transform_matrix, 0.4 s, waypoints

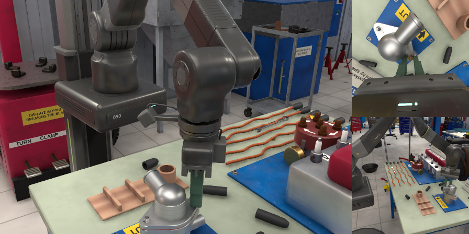R 635 -201 90, 0 0 -100, -68 74 0, 17. Camera 1006 -579 465, -69 61 -39, 66 75 1
matrix: -0.735 -0.678 -0.002 0.635 -0.678 0.735 -0.003 -0.201 0.003 0.000 -1.000 0.090; gripper: 0.017

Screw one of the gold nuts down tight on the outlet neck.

matrix: 0.072 -0.997 -0.001 0.630 -0.997 -0.072 -0.003 -0.199 0.003 0.001 -1.000 0.090
